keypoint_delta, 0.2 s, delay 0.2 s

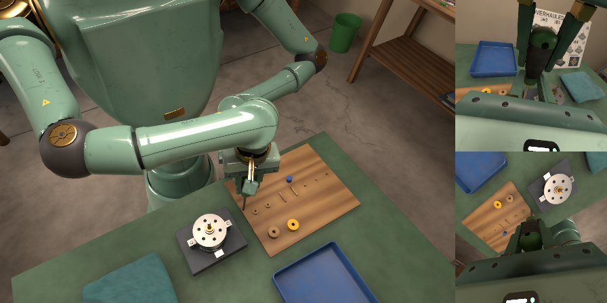R 47 574 312, 0 100 -2, -99 -1 -14, 32. L 46 612 320, 14 33 -93, -99 1 -15, 26. Base. Camera 820, 0 82 57, 100 0 0

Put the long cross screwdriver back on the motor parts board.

R500500500526499505472499497 L500500499526501505475501497
